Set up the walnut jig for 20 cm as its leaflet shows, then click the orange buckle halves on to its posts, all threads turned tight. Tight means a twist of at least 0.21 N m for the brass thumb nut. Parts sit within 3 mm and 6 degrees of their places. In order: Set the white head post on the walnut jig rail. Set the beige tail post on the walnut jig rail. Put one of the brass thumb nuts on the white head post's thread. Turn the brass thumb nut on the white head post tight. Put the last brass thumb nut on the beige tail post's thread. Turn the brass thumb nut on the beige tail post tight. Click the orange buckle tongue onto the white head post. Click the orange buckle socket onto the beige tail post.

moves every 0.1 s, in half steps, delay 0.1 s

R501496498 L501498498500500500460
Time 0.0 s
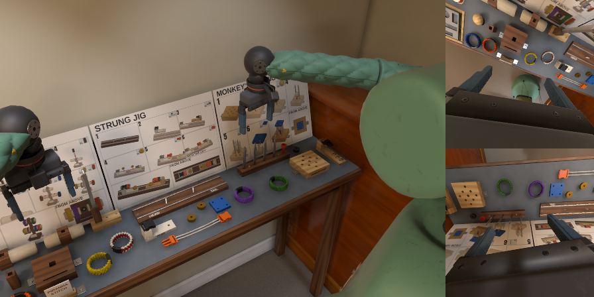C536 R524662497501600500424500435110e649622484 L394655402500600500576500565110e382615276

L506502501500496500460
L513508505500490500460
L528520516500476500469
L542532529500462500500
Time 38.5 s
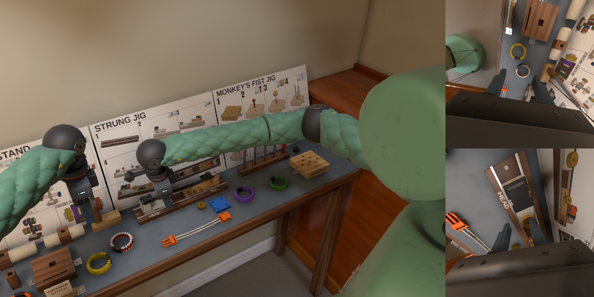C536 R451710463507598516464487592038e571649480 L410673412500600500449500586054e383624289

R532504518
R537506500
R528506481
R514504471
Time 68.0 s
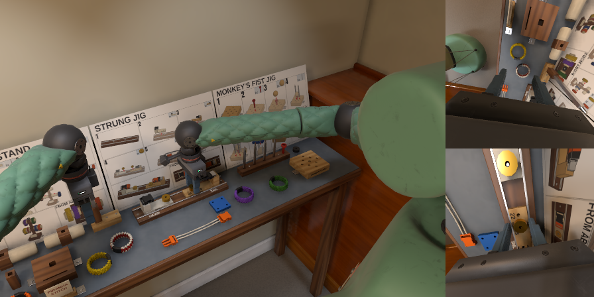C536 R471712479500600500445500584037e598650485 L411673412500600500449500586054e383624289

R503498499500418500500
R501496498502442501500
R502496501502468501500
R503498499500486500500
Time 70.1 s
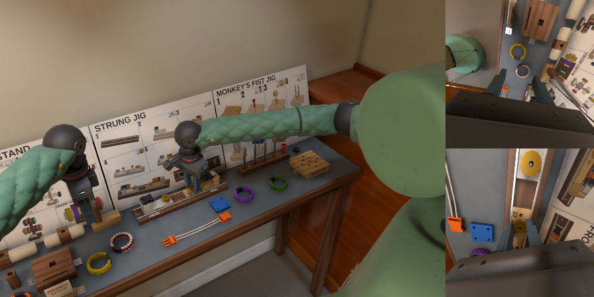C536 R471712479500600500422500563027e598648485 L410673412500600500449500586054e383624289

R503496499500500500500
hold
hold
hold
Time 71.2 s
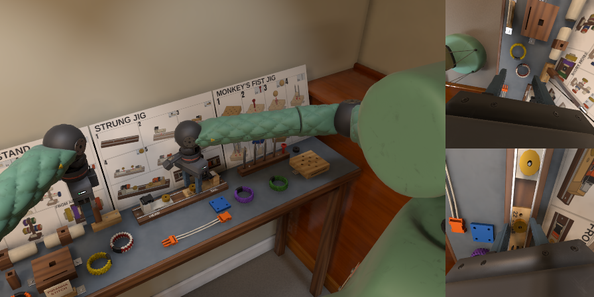C536 R471712479500600500422500563041e598648485 L411673412500600500449500586054e383624289

R501486498
R501468498
R502440496
R500424489500504500500
R493428465500508500500
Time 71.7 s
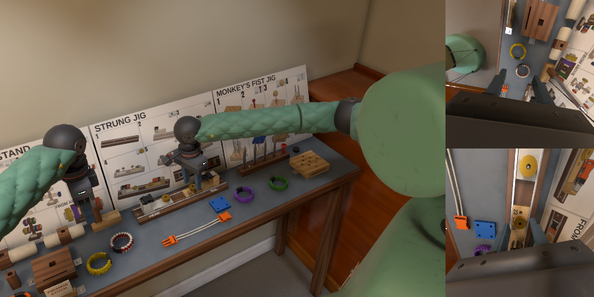C536 R471706479500600500422500563041e598646486 L411673412500600500449501586054e383624289

R487444438500512500500
R479470411500518500500
R475488396500522500500
R474498387500524500500
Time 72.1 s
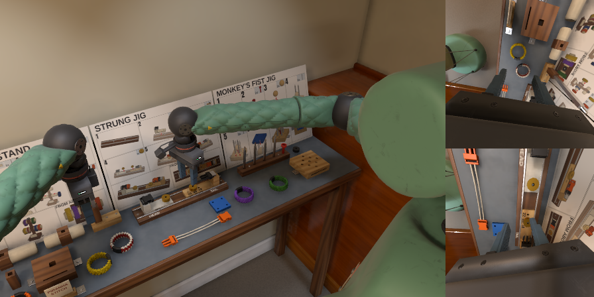C536 R468695468500600501428500569041e594643486 L411673412500600500449500586054e383624289

R475498390498522499500
R477498390497522501500
R477500397499522502500
R482512414500518500500
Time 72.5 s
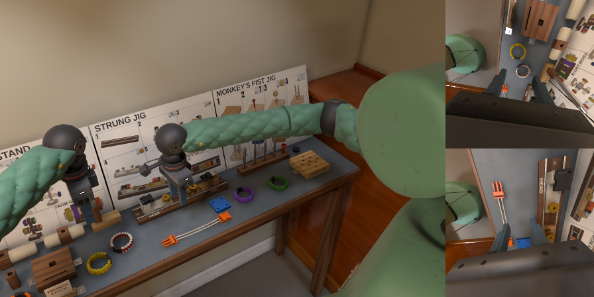C536 R463695445500600500440500580041e583647483 L410673412500600500449501586054e383624289

R487526438500512500500
R494532467500508500500
R500528485
R503516497
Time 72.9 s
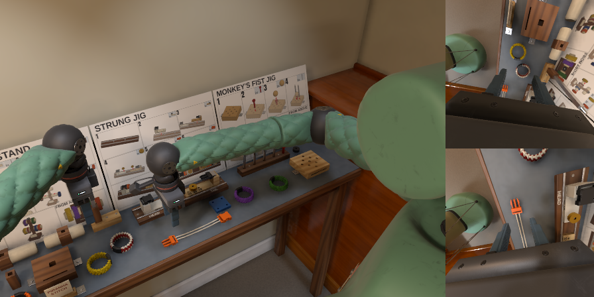C536 R459700431500600501449499586041e576652480 L410673412500600500449500586054e383624289

R503506499
R503500499
hold
hold
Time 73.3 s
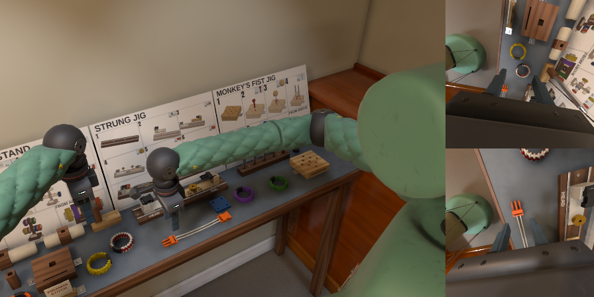C536 R459703431500600501449499586041e575653480 L410673412500600500449500586054e383624289

R502498501
hold
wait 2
R504498500
hold
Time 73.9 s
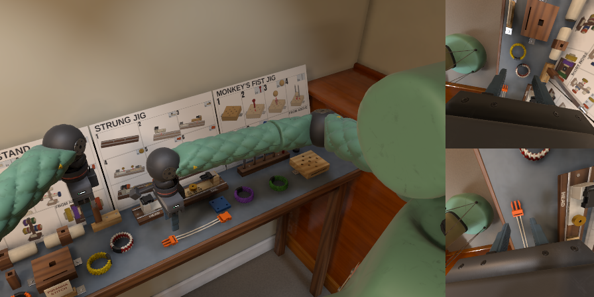C536 R459703431500600501449500586041e575653480 L410673412500600500449500586054e383624289

hold
hold
R504510500
R505528498
R506550496497502501500
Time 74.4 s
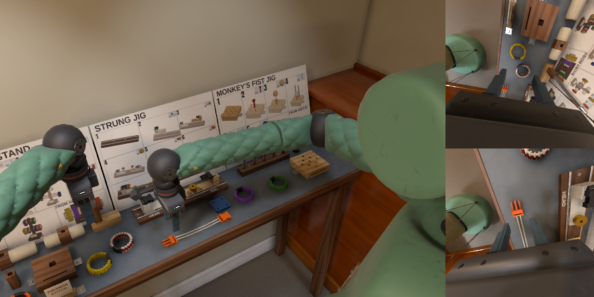C536 R460705431500600501449499586041e576654480 L410673412500600500449500586054e383624289

R505562493
R505558498
R503544497
R503522499
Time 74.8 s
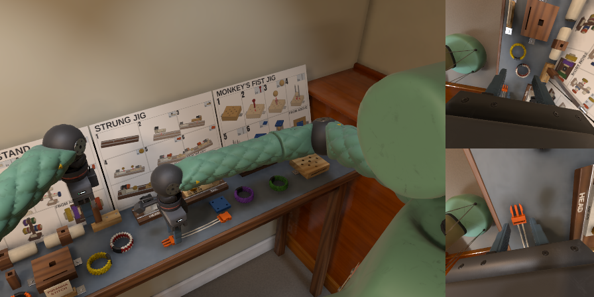C536 R460717430500600499450500587041e577660478 L410673412500600500449500586054e383624289

R503510499
hold
hold
R503498499500500500478
hold
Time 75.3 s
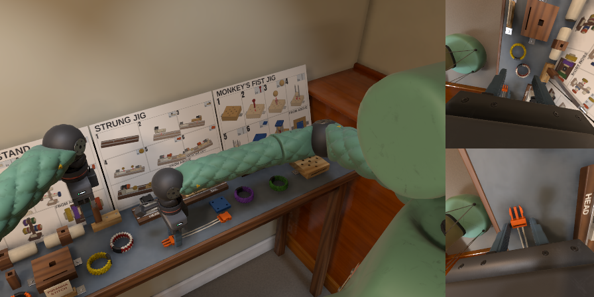C536 R460719430500600500450500587041e578661477 L410673412500600500449500586054e383624289

hold
hold
hold
hold
R502482501
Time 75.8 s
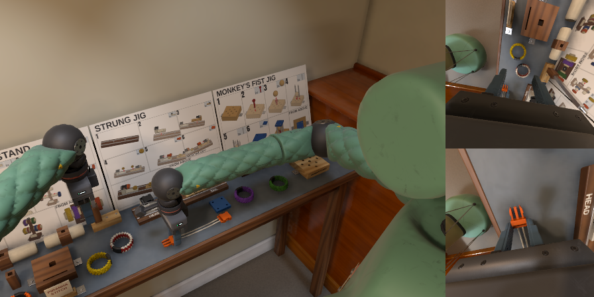C536 R460719430500600499450500587030e578661477 L410673412500600500449500586054e383624289

R502464501
R502436501
R500416504
R495412526
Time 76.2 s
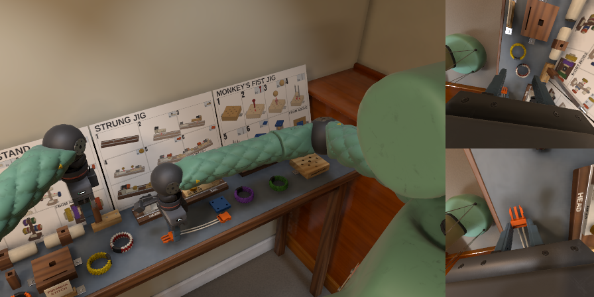C536 R460715430500600499450500587030e577658478 L410673412500600500449500586054e383624289

R489428552
R481458581
R473482599
R471494609
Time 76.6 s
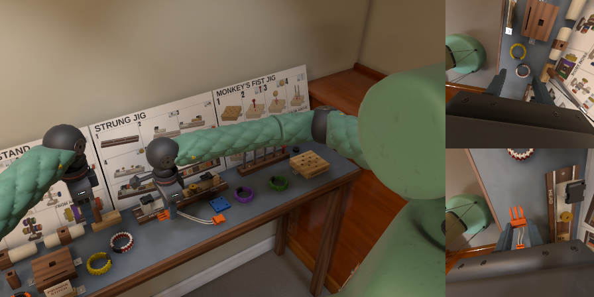C536 R457699440500600499450501587030e577650481 L410673412500600500449500586054e383624289

R472498606
R480506589
R484514567502498501500
R491524542
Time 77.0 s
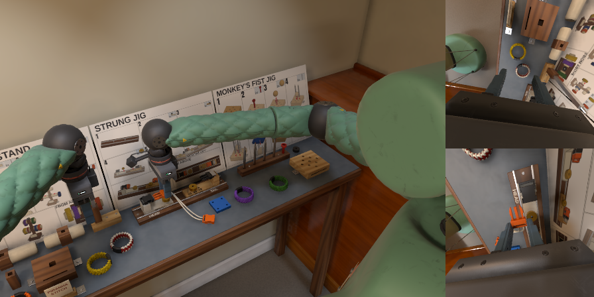C536 R451699461500600499450501587030e577648482 L410673412500600500449501586054e383624289

R497528518
R501520503
R502508501
hold
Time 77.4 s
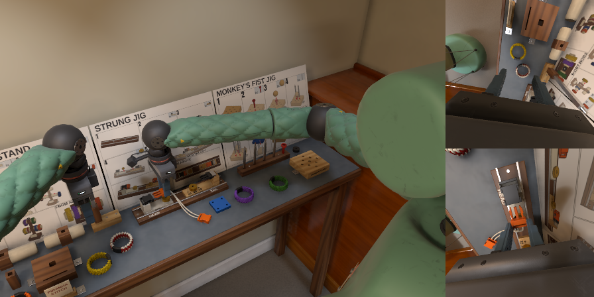C536 R450704467500600499449501586030e576649481 L410673412500600500449500586054e383624289

hold
hold
R501498498
R500500496
R496500494
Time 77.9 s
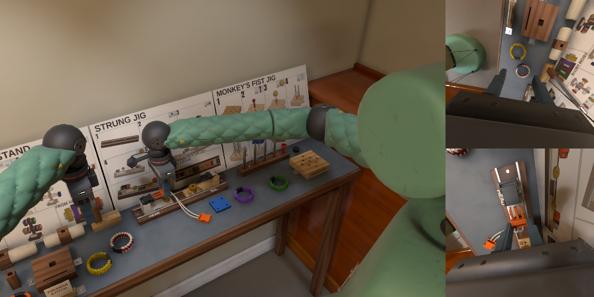C536 R449705467500600499449500586030e576649481 L410673412500600500449500586054e383624289

R494498493
R494496493
R494496493
R494498493
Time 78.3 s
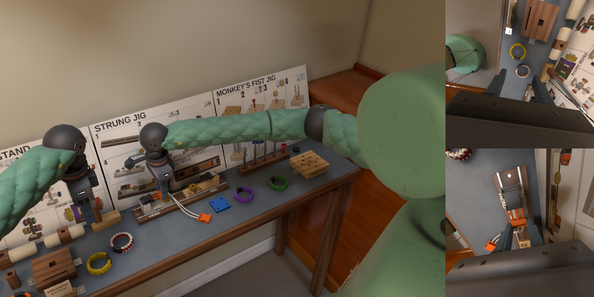C536 R448705465500600500449500586030e574649481 L410673412500600500449500586054e383624289

R492498494
R492496494
R492496492
R492496492
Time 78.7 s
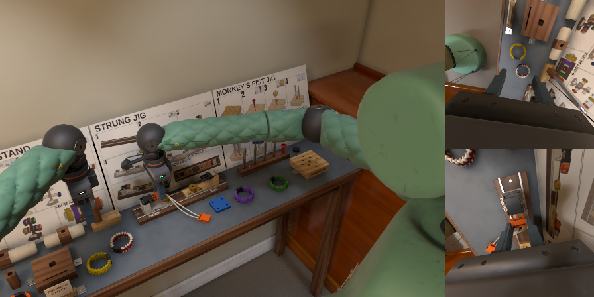C536 R445705464500600499449500586030e572649480 L410673412500600500449500586054e383624289

R492498492
R493498495
R495498496
R495496496
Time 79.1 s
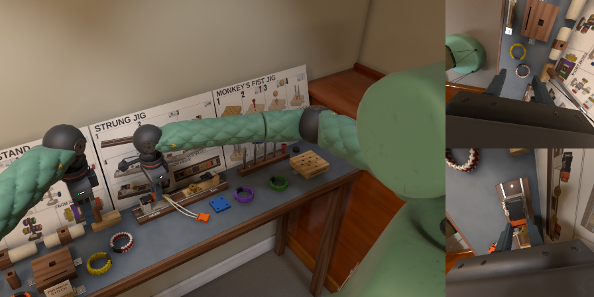C536 R443705463500600500449500586030e570650479 L410673412500600500449500586054e383624289

R492496494
hold
R492498492
hold
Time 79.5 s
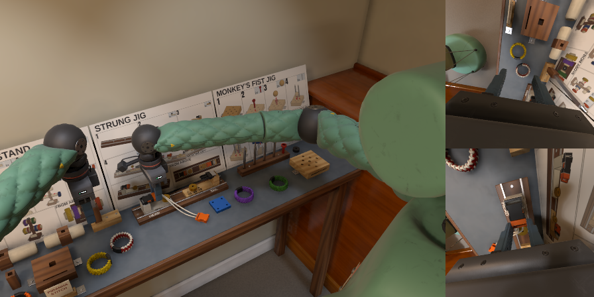C536 R443705463501600500449501586030e569649479 L411673412500600500450500586054e383624289

R492498492498500504500
hold
R493498495
hold
R495498496
R503498499
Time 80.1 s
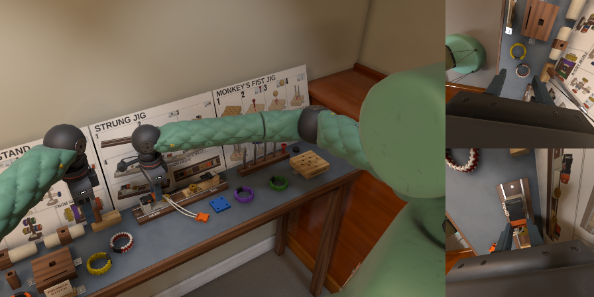C536 R443705463501600500449501586030e568649479 L411673412500600500449500586054e383624289

R507498503
hold
hold
hold
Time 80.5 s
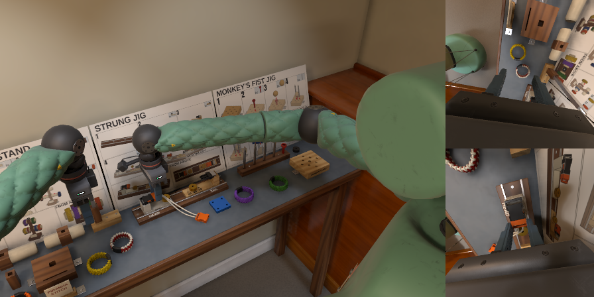C536 R443705463500600499449501586030e570650479 L410673412500600500449500586054e383624288

hold
hold
hold
R504496500
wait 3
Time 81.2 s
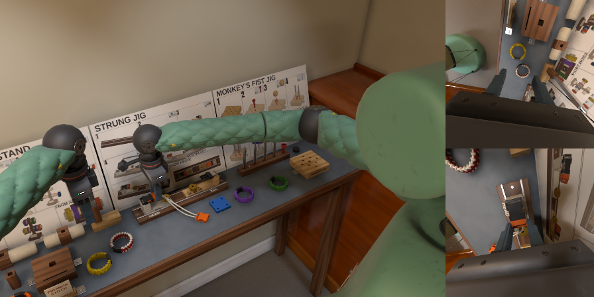C536 R443705463500600499449501586030e570650479 L410673412500600500449500586054e383624289

R504496500500500500514
hold
hold
hold
hold
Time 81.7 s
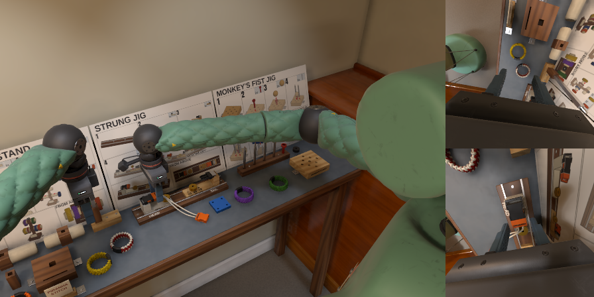C536 R444705463500600499449501586044e570650479 L411673412500600500449500586054e383624289

R502498501
hold
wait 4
R503496497
hold
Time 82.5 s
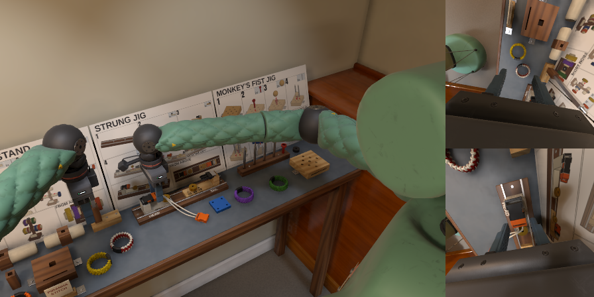C536 R443705463500600499449501586044e570650479 L410673412500600500449500586054e383624289

hold
R502494501500502500500
R506482502
R511466500500504500500
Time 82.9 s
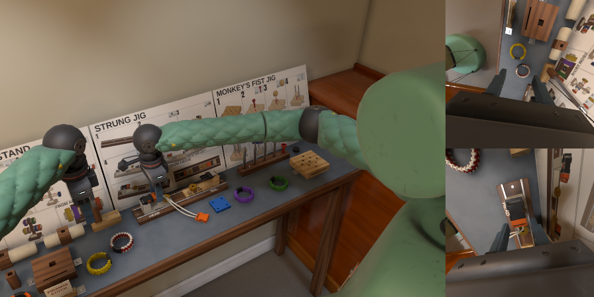C536 R443705463500600499450501586044e570650479 L410673412500600500449500586054e383624289

R527452494500514500500
R545446486500528500500
R573460477500550500500
R598482470500566500500
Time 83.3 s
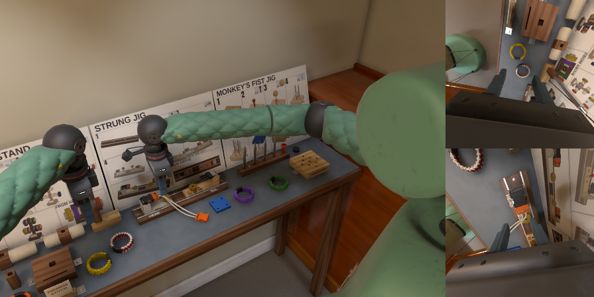C536 R450696461500600499463500593044e574647481 L410673412500600500449500586054e383624289

R605498467500572500500
R603500468500572500500
R583508472498560499500
R566520478498546499500
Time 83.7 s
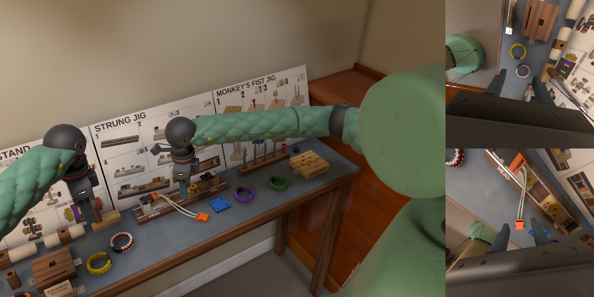C536 R470695455499600501513500599044e592650484 L411673412500600500449500586054e383624289

R539530486498526499500
R520534493498512499500
R508526497
R504512500501502498500
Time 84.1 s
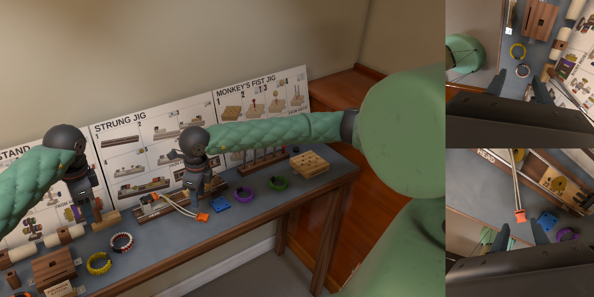C536 R477702453499600499529501596044e600654484 L410673412500600500449500586054e383624289

hold
hold
hold
R503512499
R503530499
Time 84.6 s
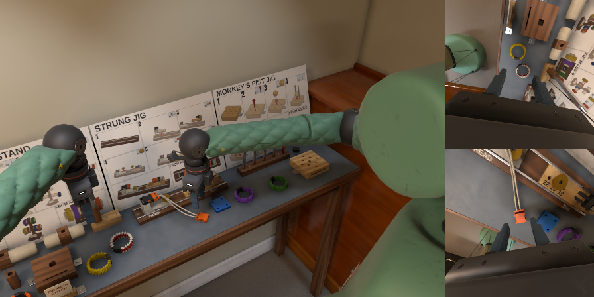C536 R478703453500600500530500595044e600655483 L411673412500600500449500586054e383624289

R504552500500502500500
R504562500
R504558500
R503546499
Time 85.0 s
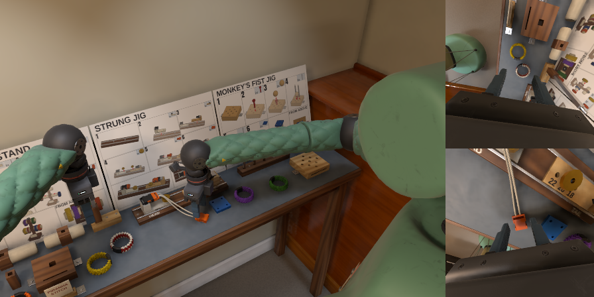C536 R478712453500600500531500595044e601659482 L410673412500600500449500586054e383624289

R502524501
R503510499
hold
hold
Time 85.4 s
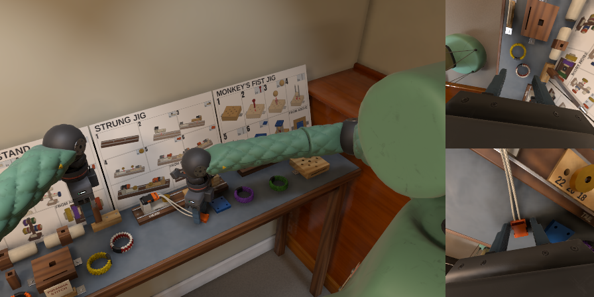C536 R478719453500600500531500595044e602662481 L411673412500600500449500586054e383624289

R501496498500500500476
hold
hold
hold
hold
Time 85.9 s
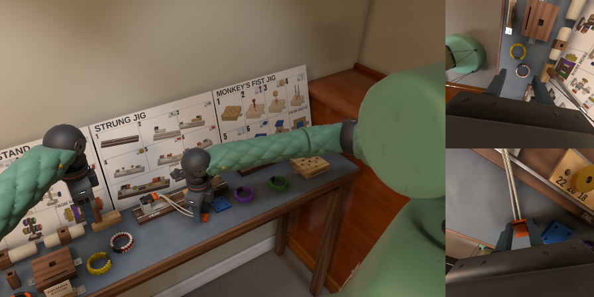C536 R478719453500600500531500595030e601662481 L410673412500600500449500586054e383624289

hold
R502484501
R502464501
R502434501
R501412503500496500500
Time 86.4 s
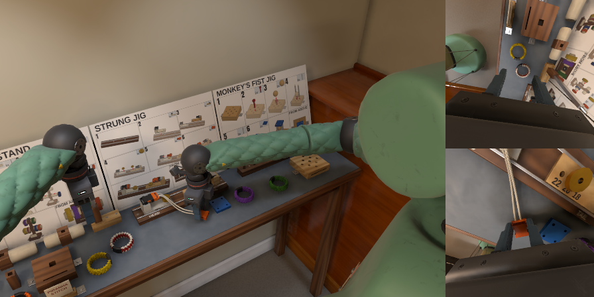C536 R478715453500600500531500595030e601661481 L411673412500600500449500586054e383624289

R497412516500484500500
R495432533500468500500
R487460555500448500500
R481482575500434500500
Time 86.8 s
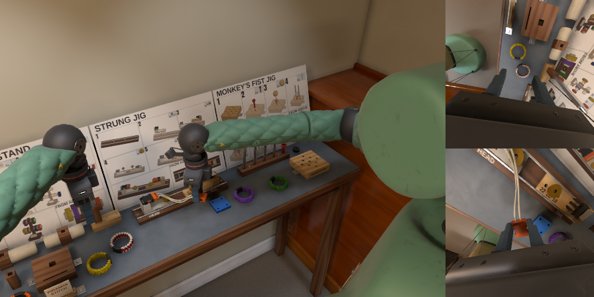C536 R477699457500600500515500599030e600653484 L411673412500600500449500586054e383624289

R482496579500428500500
R482498577502430501500
R486504564502440501500
R489512547502454501500
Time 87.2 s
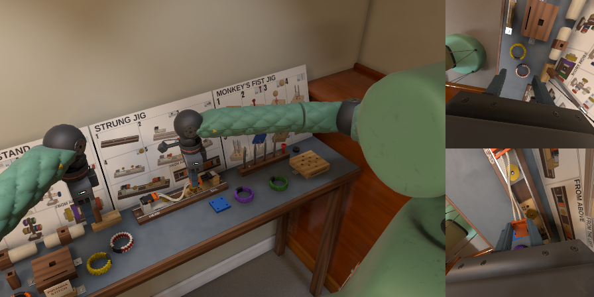C536 R472699474500600500466500594030e599648485 L410673412500600500449501586054e383624289

R495522528500470500500
R499528513500486500500
R501522503
R500510500
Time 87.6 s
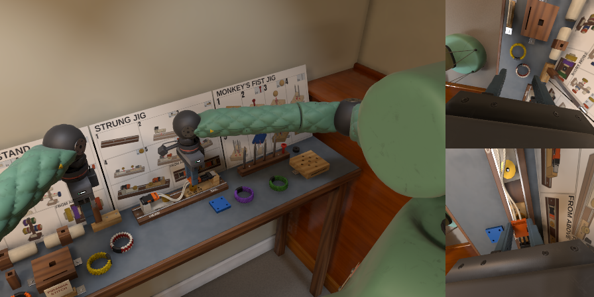C536 R471704479501600500449501586030e598648485 L411673412500600500449500586054e383624289

hold
R503498499
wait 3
R504496500
R507496503
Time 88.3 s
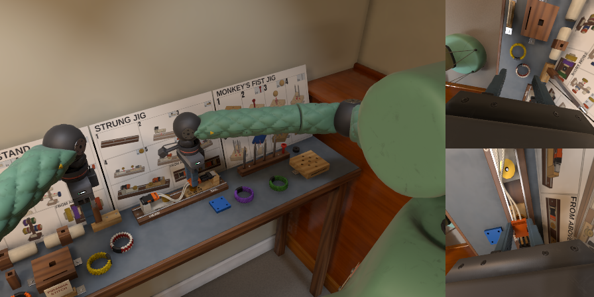C536 R471705479501600500449500586030e598648485 L411673412500600500449500586054e383624289

R509498504501500503500
R511498505
R514498504
R513496505
